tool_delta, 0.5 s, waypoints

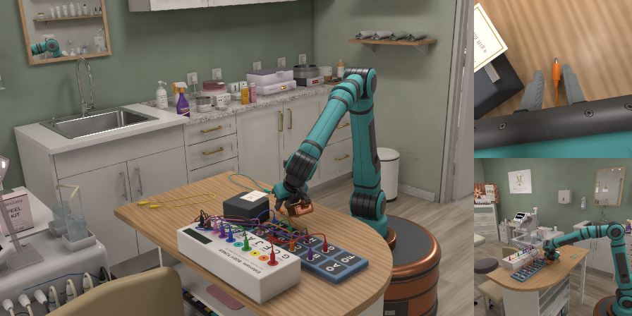R 120 707 1551, -25 83 51, 90 0 44, 28. Base. Camera 740, -2 32 95, 100 6 0

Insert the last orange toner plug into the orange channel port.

R489501516500503500500 B500500500
